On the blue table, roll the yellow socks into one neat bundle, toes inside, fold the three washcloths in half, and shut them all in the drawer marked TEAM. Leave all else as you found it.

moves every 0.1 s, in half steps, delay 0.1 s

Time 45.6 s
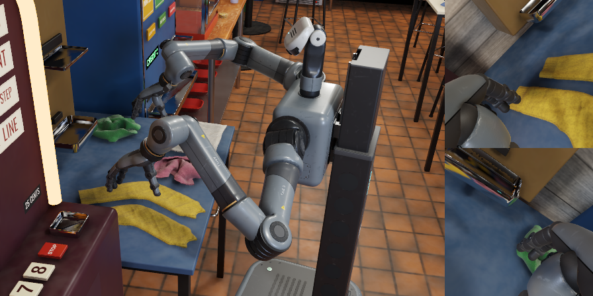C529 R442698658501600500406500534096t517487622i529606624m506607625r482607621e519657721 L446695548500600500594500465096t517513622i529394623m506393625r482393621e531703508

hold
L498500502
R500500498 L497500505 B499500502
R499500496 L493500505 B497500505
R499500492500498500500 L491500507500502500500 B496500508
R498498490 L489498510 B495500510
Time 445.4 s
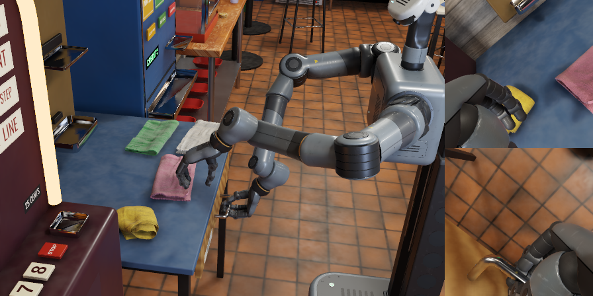C529 R508760621405530512530595496000t516541622i524549622m506548622r487548621e559653665 L487700569500600500599500488040t517482624i526425624m506425625r485425621e573638498

R532506495
R543504493t506529486i499487494r500497499
R550504494
R556506493e499496494
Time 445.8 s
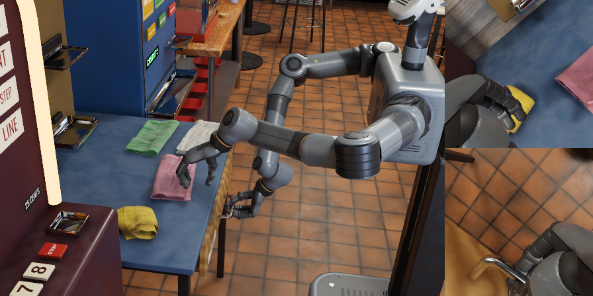C529 R513760621405530512530595496000t516541622i524549623m506547622r487548621e559653665 L487700569500600500599500488040t517482624i526425624m506425625r485425621e573638498

R560506493
R562504492t506530485
R562504492
R562506492i499486493
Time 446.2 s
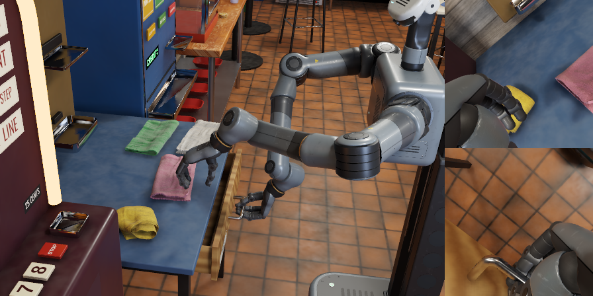C529 R522759619405530512530595496000t516541622i524549623m506547622r487548621e559653664 L487700569500600500599500488040t517482624i526425624m506425625r485425621e573638498

R562506492
R564504492
R564504494e501506484
R562506494
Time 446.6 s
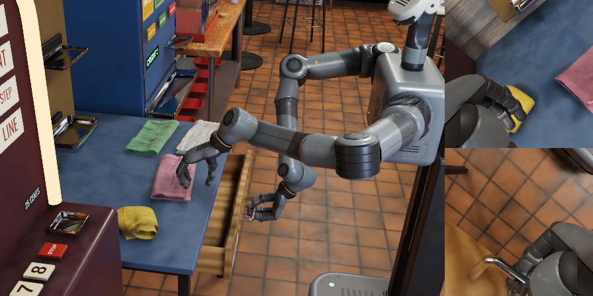C529 R532759618405530512530595496000t516541622i524549623m506547622r487548621e559653663 L487700569500600500599500488040t517482624i526425624m506425625r485425621e573638498

R562506494
R564504494
R562504494
R558506495
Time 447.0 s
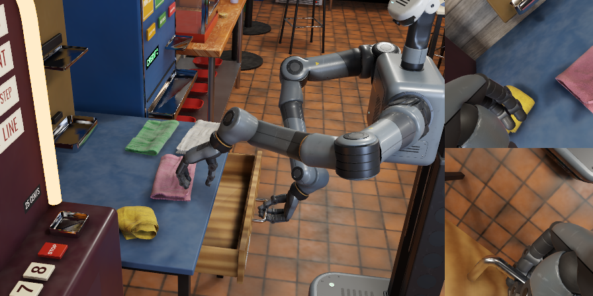C529 R540759617405530512530595496000t516541622i524549623m506547622r487548621e559654661 L487700569500600500599500488040t517482624i526425624m506425625r485425621e573638498

R554506495
R546504497
R538504498
R528504500
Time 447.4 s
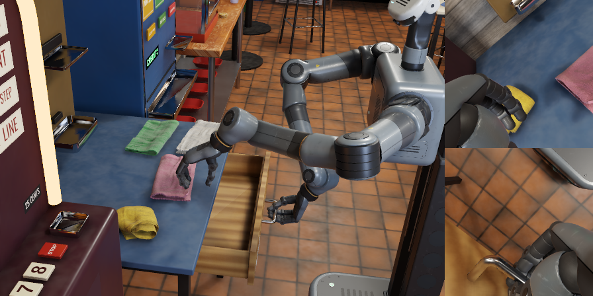C529 R547759616405530512530595496000t516540622i524549623m506547622r487548621e560656660 L487700569500600500599500488040t517482624i526425624m506425625r485425621e573638498

hold
hold
hold
R532506499e502506488
R546506497e503510483
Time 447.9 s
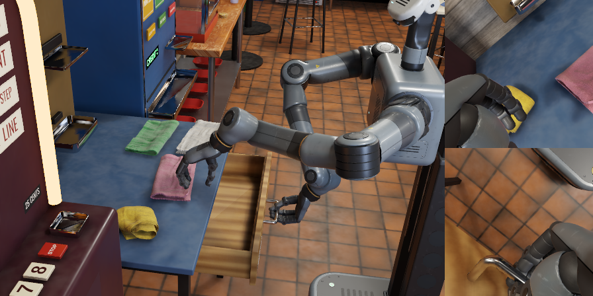C529 R548759616405530512530595496000t516540622i524549623m506547622r487548621e560657659 L487700569500600500599500488040t517482624i526425624m506425625r485425621e573638498

R544504497t505530485r500495498
hold
hold
hold
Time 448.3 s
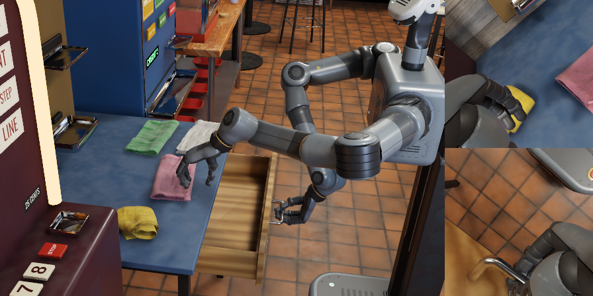C529 R552759615405530512530595496000t516540622i524549623m506547622r487547621e560657657 L487700569500600500599500488040t517482624i526425624m506425625r485425621e573638498

R532504499
R544504497
R542504497
hold
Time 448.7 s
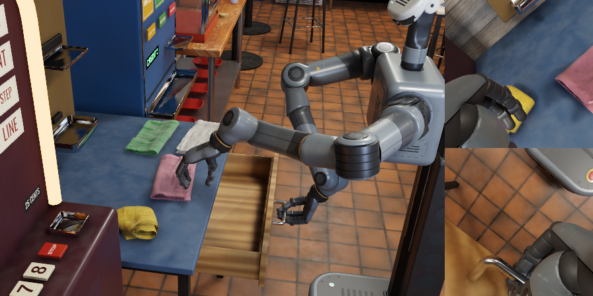C529 R555759615405530512530595496000t516540622i524549623m506547622r487547621e560658657 L487700569500600500599500488040t517482624i526425624m506425625r485425621e573638498

hold
hold
R532506499
R546506497
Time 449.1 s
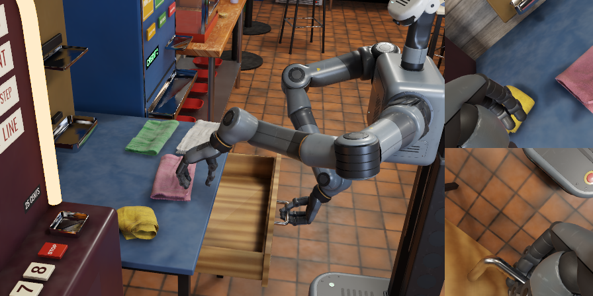C529 R557759615405530512530595496000t515540622i524549623m506547622r487547621e561659656 L487700569500600500599500488040t517482624i526425624m506425625r485425621e573638498

R542504497
hold
hold
R532504499
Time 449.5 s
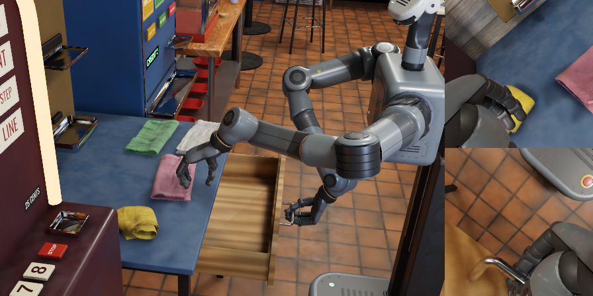C529 R561759614405530512530595496000t515540622i524548623m506547622r487547621e561660655 L487700569500600500599500488040t517482624i526425624m506425625r485425621e573638498

R546504497
R542504497
R526504500
hold
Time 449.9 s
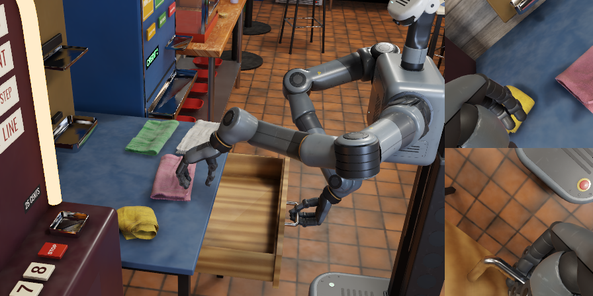C529 R565759613405530512530595496000t515540622i524548623m506547622r487547621e562662654 L487700569500600500599500488040t517482624i526425624m506425625r485425621e573638498

hold
R532506499
R546506497e507514481
R542504497
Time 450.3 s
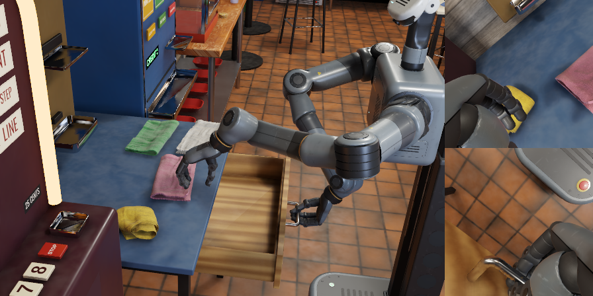C529 R566760613405530512530595496000t515540622i524548623m506547622r487547621e562663653 L487700569500600500599500488040t517482624i526425624m506425625r485425621e573638498

hold
hold
R532506499
R546506497e509528494
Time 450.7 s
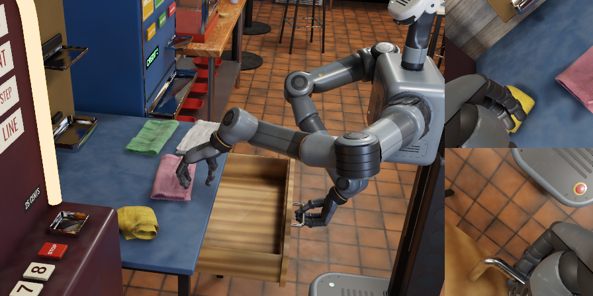C529 R569759613405530512530595496000t515540622i524548623m506547622r487547621e562663651 L487700569500600500599500488040t517482624i526425624m506425625r485425621e573638498

R546504497e510528498
R502498500500500500500e499494496
R500498500
Rt506530485
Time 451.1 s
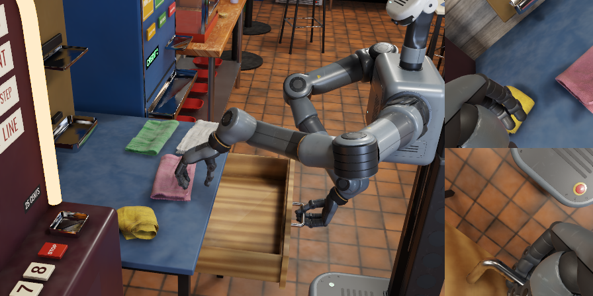C529 R569759613405530513529596496000t515541622i524549623m506547622r488546621e563664651 L487700569500600500599500488040t517482624i526425624m506425625r485425621e573638498

Rt506528486i499485492m500494497r500497498
hold
Rt504520491i499490495m500496498r500498499
Rt501506498i500497499m500499499r500499500
